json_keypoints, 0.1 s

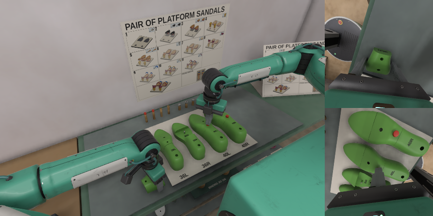R 487 -109 104, 1 0 -100, -84 -54 -1, 0. L 395 203 24, 0 0 -100, 97 23 0, 72. Base. Camera 84 257 614, 73 -28 -62, -42 -90 -8
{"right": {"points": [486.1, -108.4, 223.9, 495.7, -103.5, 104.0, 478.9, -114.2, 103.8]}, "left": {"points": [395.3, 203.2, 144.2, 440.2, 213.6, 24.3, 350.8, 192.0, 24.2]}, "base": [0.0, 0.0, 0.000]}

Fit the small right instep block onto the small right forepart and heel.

{"right": {"points": [486.7, -108.8, 215.1, 495.1, -103.7, 95.1, 478.1, -114.5, 95.1]}, "left": {"points": [396.9, 202.8, 152.4, 437.1, 212.0, 32.3, 356.7, 192.6, 32.4]}, "base": [0.0, 0.1, 0.000]}
